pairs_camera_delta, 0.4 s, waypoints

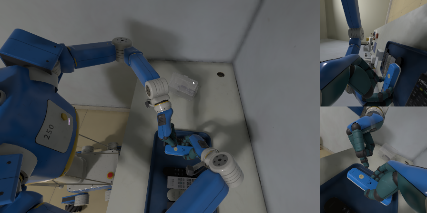R 104 180 624, -32 51 80, 1 -84 54, 33, tips 16 23 124, 21 72 125, 4 71 125. L 63 139 590, 57 67 47, 23 -68 69, 0, tips 21 -44 80, 17 -48 125, 6 -43 74. Base. Camera 719, -3 -54 -84

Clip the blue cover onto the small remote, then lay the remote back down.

R: position x=+10 y=+34 z=+25 rotation rx=+0.3 ry=+0.9 rz=+4.5 grip=-14 thumb thumb_x=+2 thumb_y=+24 thumb_z=-7 index index_x=+0 index_y=-15 index_z=-3 middle middle_x=+0 middle_y=-9 middle_z=-3 | L: position x=-21 y=-52 z=+5 rotation rx=+6.5 ry=-11.4 rz=+5.7 thumb thumb_x=+0 thumb_y=+0 thumb_z=+0 index index_x=+0 index_y=-1 index_z=+0 middle middle_x=+0 middle_y=+0 middle_z=+0 | base forward=+0 left=+0 turn_left=+0.1
